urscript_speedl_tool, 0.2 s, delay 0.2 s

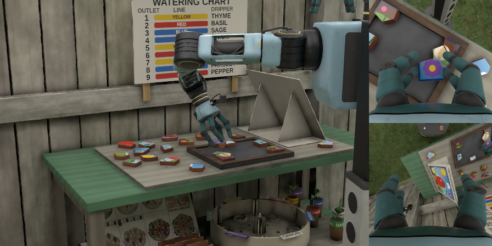R 512 41 1861, 0 100 0, -99 0 -12, 112, tips 19 -66 131, 19 66 131, -19 66 131, -19 -66 131. L 120 463 1722, 46 84 -30, -54 -1 -84, 45, tips 19 31 131, 19 -30 131, -19 -33 131, -19 33 132. Base. Camera 545, 0 23 97, 100 1 0

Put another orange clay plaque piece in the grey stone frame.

speedl(in_tool([0.000, 0.000, 0.000, 0.00, 0.00, 0.00]), a=5) # right
rq_move(0) # right
set_thumb([0.000, 0.000, 0.000]) # right
set_index([0.000, 0.000, 0.000]) # right
set_middle([0.000, 0.000, 0.000]) # right
set_ring([0.000, 0.000, 0.000]) # right
speedl(in_tool([-0.026, -0.265, -0.014, -0.47, 0.01, 0.70]), a=5) # left
rq_move(153) # left
set_thumb([0.000, 0.000, 0.000]) # left
set_index([0.000, 0.000, 0.000]) # left
set_middle([0.000, 0.006, -0.001]) # left
set_ring([0.000, -0.005, -0.002]) # left
set_base([0.000, 0.000, 0.00])
